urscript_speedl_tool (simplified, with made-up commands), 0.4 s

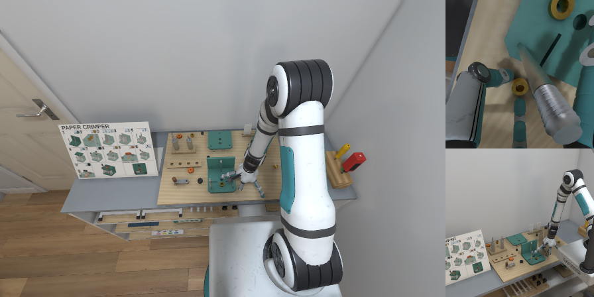R 105 864 425, -10 99 4, 40 0 92, 38, tips 0 -27 146, 113 -37 129, 16 22 146, -15 21 147, -113 -37 129. Base. Camera 905, 0 81 59, 100 0 0

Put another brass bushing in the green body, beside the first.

speedl(in_tool([0.000, 0.000, 0.007, 0.00, 0.00, 0.00]), a=5)
rq_move(197)
set_thumb([0.000, 0.000, 0.000])
set_index([0.000, 0.000, 0.000])
set_middle([-0.001, -0.003, -0.001])
set_ring([0.003, -0.006, 0.000])
set_little([0.000, 0.000, 0.000])
set_base([0.000, 0.000, 0.000])
